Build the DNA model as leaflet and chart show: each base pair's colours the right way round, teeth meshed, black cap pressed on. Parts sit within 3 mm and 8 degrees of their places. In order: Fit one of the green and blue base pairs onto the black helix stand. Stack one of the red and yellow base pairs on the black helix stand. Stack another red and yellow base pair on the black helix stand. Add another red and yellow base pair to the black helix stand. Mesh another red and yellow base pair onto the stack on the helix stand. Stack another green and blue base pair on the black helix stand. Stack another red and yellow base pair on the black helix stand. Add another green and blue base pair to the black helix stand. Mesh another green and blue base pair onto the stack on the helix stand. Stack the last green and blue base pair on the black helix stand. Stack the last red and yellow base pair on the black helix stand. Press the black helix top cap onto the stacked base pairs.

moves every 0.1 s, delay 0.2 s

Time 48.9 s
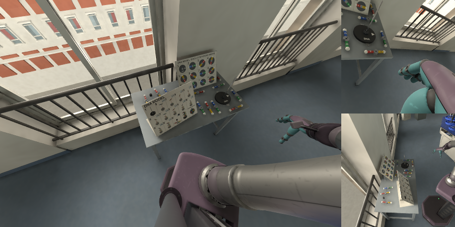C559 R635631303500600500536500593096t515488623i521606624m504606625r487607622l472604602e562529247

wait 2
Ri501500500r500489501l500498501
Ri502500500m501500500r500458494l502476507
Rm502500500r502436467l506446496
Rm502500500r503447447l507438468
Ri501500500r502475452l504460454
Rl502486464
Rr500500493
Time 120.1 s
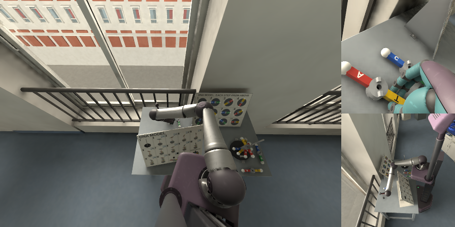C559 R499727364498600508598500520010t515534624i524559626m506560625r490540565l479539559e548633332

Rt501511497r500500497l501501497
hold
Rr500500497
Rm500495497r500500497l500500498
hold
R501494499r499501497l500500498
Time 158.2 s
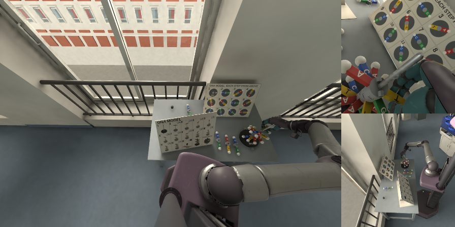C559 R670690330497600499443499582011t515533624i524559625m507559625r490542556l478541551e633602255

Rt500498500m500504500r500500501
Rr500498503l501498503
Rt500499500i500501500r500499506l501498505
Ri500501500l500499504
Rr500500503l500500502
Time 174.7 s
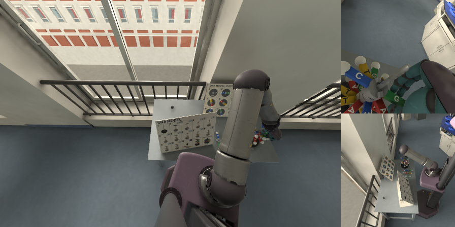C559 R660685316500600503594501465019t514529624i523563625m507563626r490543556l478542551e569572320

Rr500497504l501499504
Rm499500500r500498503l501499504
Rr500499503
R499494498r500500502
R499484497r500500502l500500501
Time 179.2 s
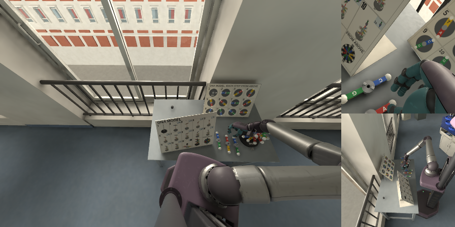C559 R612701324493597476439515578021t515529624i523565625m506565626r490540566l479539559e630590252

R486516505502476504500
R486516505501476504500
R486516506501475504500
R486517506501475504500
R486517505500476505500
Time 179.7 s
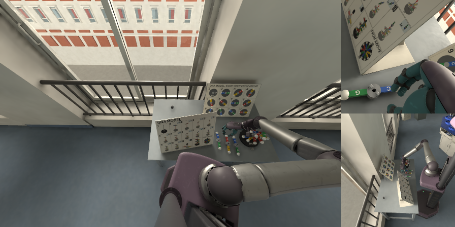C559 R607708326496597476415509552021t515529624i523565625m506565626r490540566l479539559e632602261

R486517505500476505500
R486515505499478504500
R487513504499480504500e494521524
R489511503499483503500
R492509502500487502500
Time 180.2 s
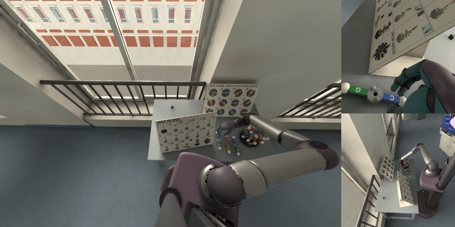C559 R601716329498597475402503519021t515529624i523565625m506565626r490540566l479539559e630612272

R494506501500492501500
hold
hold
hold
R500510500500499500500
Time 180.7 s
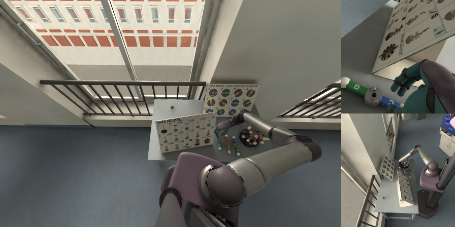C559 R599719329499597474400500504021t515529624i523565625m506565626r490540566l479539559e629615276

R500521500
R500525499
R499520499
R499511499
R499505499
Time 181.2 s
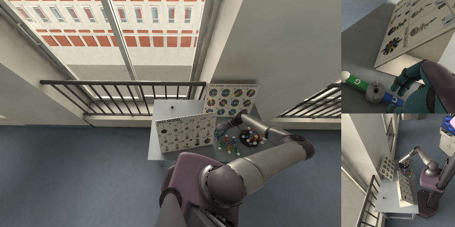C559 R599726329499597474400500503021t515529624i523565625m506565626r490540566l479539559e628620278

hold
Rt500505500i500495500m500494500
hold
Ri500495500m500494500
Rt500504500i500495500m500494500
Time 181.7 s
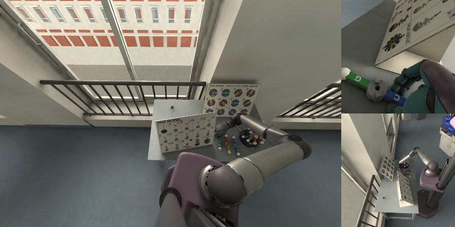C559 R599727329499597474400500503014t515532624i524561626m506561626r490540566l479539559e628621279

Rt500499500i500495500m500499500
Rt500502499i500499499m500498499
Rt501508498i499498499m500497498r500500499l500500499
Rt501513496i499497498m500495497r500500497l501500497
hold
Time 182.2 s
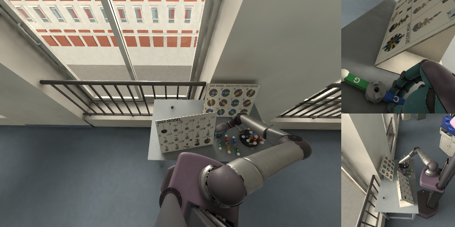C559 R599727329499597474400500503011t515532624i524559625m506558626r490540566l478539559e628621279

Ri499494498m500494497r500500497l501501497
Rr500500497l501501497
hold
Rt501511497r500500497l500500498
Rm499494498r500500497l500500498
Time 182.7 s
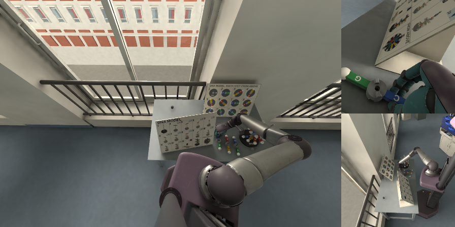C559 R599727329499597474400500503010t515534624i523558625m507558625r490540561l479540554e628621279

hold
R500494500
R500484500r500501498l500501498
R503471499500503500500
R509460498500509500500
R514455497500516500500r499501499l500501499e510472469
